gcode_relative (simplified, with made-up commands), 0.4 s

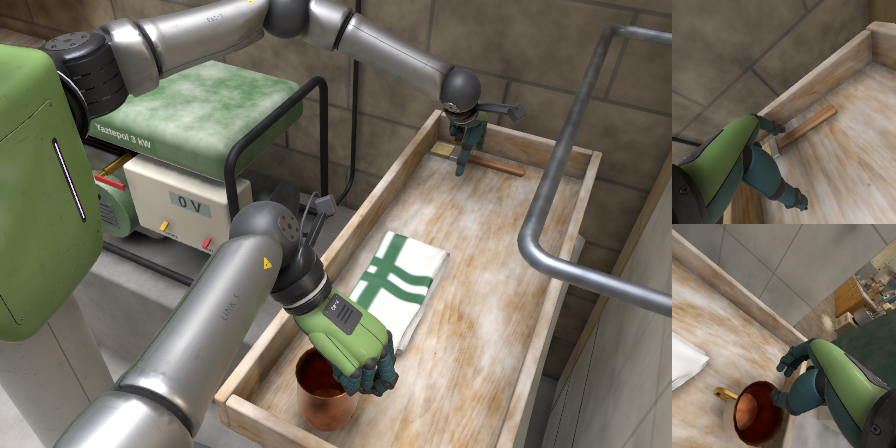R 519 -19 1031, 0 0 -100, 98 -21 0, 27, tips 15 26 125, 24 68 126, 6 68 125, -10 40 66, -21 39 60. L 616 600 953, 1 -1 -100, -22 -98 0, 96, tips 15 12 123, 23 -102 126, 6 -106 125, -10 -40 66, -22 -39 60. Camera 591 -405 1627, -19 72 -67, 97 26 1

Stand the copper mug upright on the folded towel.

T1 G91 G1 X-0.1 Y-0.1 Z-4.2 A0.0 B0.0 C0.0 S26.8
T2 G91 G1 X1.4 Y2.4 Z-2.0
